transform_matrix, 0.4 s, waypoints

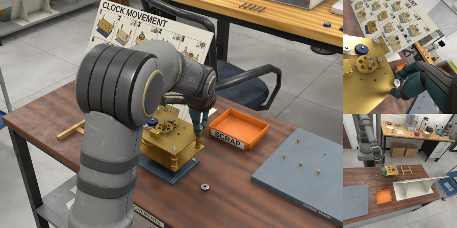R 503 150 117, -1 -1 -100, 92 39 -2, 21, tips 12 22 104, 21 56 105, 5 56 105. Base. Camera -143 -296 702, 63 52 -57, 63 -78 -1
matrix: -0.389 0.921 -0.012 0.503 0.921 0.389 -0.013 0.150 -0.008 -0.016 -1.000 0.117; gripper: 0.021; thumb: 0.012 0.022 0.104; index: 0.021 0.056 0.105; middle: 0.005 0.056 0.105
base: 0.000 0.000 0.000

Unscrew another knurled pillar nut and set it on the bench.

matrix: 0.318 0.948 -0.005 0.504 0.948 -0.318 -0.006 0.152 -0.008 -0.003 -1.000 0.119
